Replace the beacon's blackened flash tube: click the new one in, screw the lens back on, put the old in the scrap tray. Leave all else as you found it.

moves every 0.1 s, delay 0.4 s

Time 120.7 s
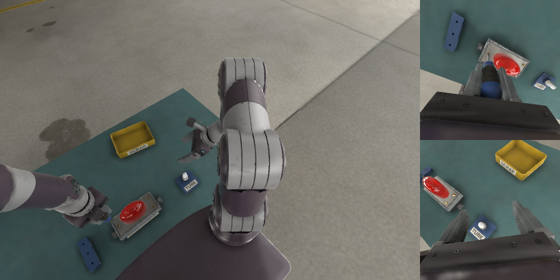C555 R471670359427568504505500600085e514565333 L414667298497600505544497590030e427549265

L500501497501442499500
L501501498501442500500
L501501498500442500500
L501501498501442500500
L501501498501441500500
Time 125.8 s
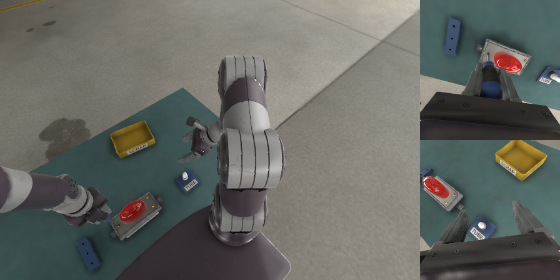C555 R471669359427568504505500600085e514564334 L414666298498600506555496584030e427548264

L500500497500446500500
L501500497500446500500
L501500497500446500500
L501500497500446499500
L501500497501446499500
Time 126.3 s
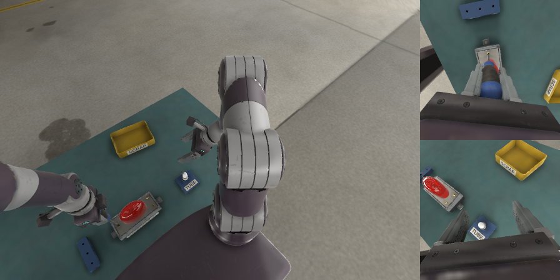C555 R471669359427568504505500600085e514564333 L414666297495600502455496589030e428548264

L501500497500446500500
L502500498500446500500
L502500498500446500500
L501500498500446499500
L501500498500446499500
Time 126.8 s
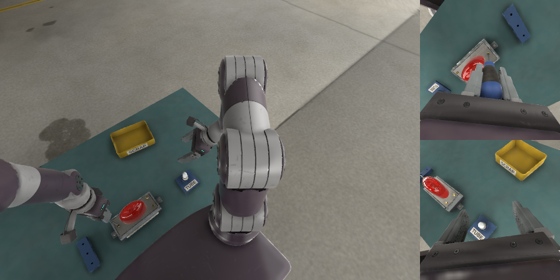C555 R471669359427568504505500600085e514564333 L415666296496600497400497507030e428549265

L501500499500446500500
L502500499500447500500
L501500500500447499500
L501500500500446499500
L500499500500449499500
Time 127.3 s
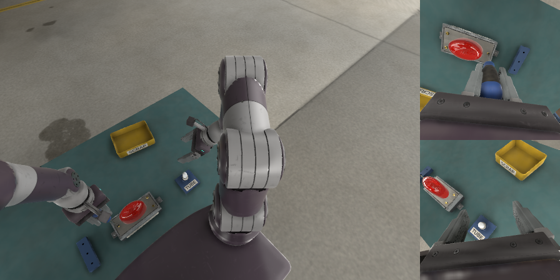C555 R471669359427568504505500600085e514564333 L415666296502600496443497418030e427550265

L500497499500469500500
L500494499500490500500
L501495498
hold
L500499499
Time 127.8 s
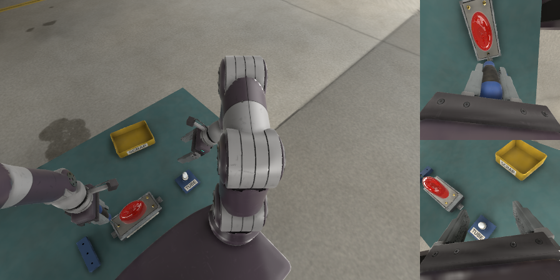C555 R471669359427568504505500600085e514564333 L416666297505600499539497408030e426550264

hold
L500496499500499500500
L500484499500495500500
L500470498500489500500
L496460494499480501500
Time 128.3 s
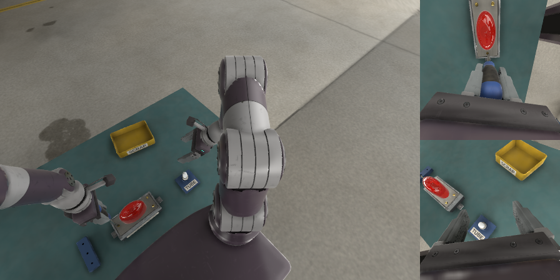C555 R471669359427568504505500600085e514564334 L416665297505600499547497412030e427549263

R499499496 L490458489499473501500
R489501486501495498500 L479472479500470501500
R479504475502490495500 L469488468499468501500
R470506465502486494500 L463498463499468501500
R466507459503483493500 L462502462499469501500
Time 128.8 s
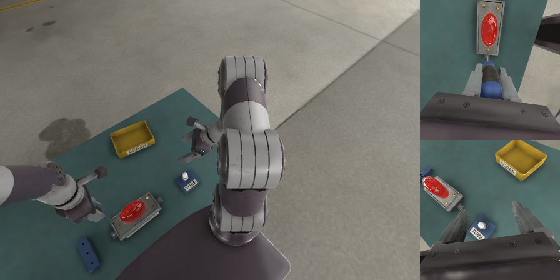C555 R471669359427568504505500600085e514564333 L415654296504600500562497421030e430543256

R465508457503482494500 L463503462499469501500
R466508456502481494500 L463502461500468501500
R466507457501481495500 L463502461500469502500
R466506458500481496500 L463503461499469502500
R466507458500481496500 L463503461499468501500
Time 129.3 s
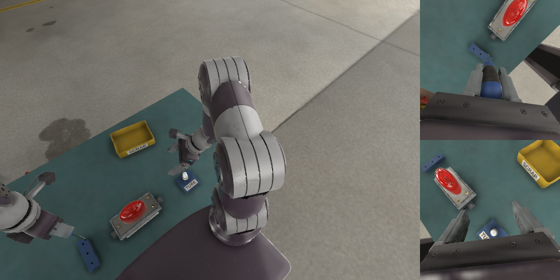C555 R459672346434574492485497599085e504563329 L399647282503600502595497469030e427538244

R467507459500481497500 L462502460500468501500
R474505466500483498500 L462502460500469501500
R482503476499487499500 L463503460500469501500
R492501487499493500500 L464503460500469500500
L466502462500470500500
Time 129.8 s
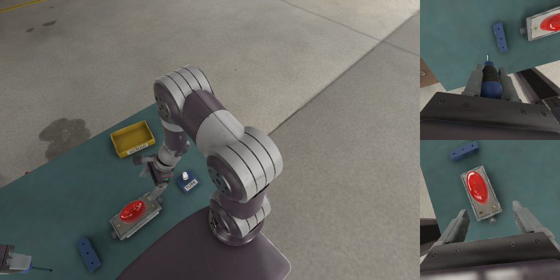C555 R440676323448581473451498587085e485564322 L379648262501600504596498528030e419539238

L473501469500476501500
L482501478500484501500
L491500488499492501500
hold
hold
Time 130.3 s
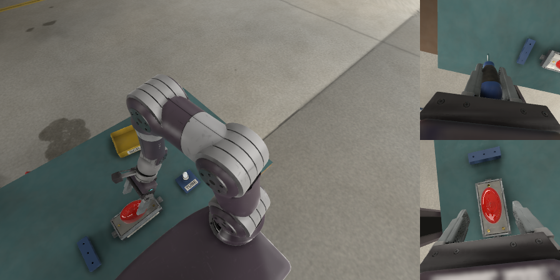C555 R432678312457582463435500576085e476566319 L358650241500600505565496576030e407543231

hold
L502499499
hold
R502499500
R502499501
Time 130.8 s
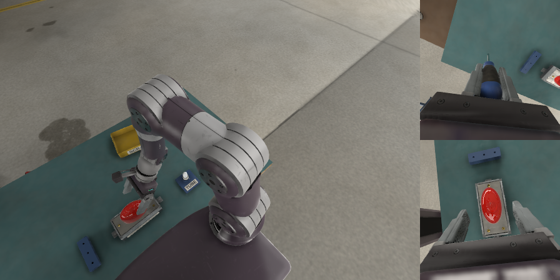C555 R432678312456582463435500576085e476566319 L353650235498600505553497585030e404545229

hold
hold
hold
R496509495500499500495 Le495495500
R490519490499499500500
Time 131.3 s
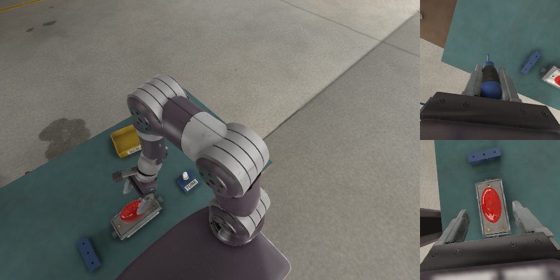C555 R432678312456582463435500576085e476566319 L353651235498600505553497585030e404545229

R486525487
R485528486
R489525489500501500500
R495522494
R499518498
